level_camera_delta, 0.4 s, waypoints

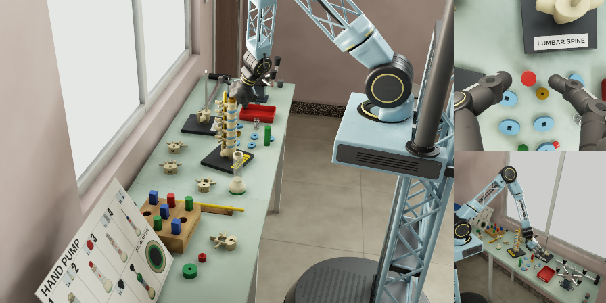R 20 918 1824, -37 92 16, 31 -4 95, 49, tips 0 -37 175, 30 125 157, 0 35 178, -30 122 159. Camera 1815, 1 51 86, 100 -2 0

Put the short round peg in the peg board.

R499524499500500500477t500513500i500499501m500487500r500502498
